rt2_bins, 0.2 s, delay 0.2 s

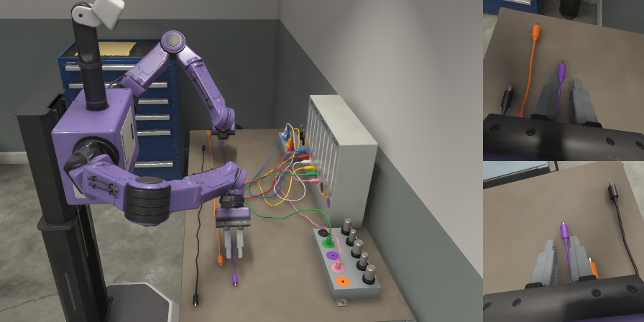R 444 -354 908, 1 -68 -73, -100 1 -2, 20. L 443 370 905, 2 70 -71, 100 -3 0, 20. Base. Camera 382 -1207 1684, 8 87 -50, 100 -8 2

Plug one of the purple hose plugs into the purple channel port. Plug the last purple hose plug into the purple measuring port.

0 128 128 128 128 128 128 200 128 128 128 128 128 129 200 128 128 128
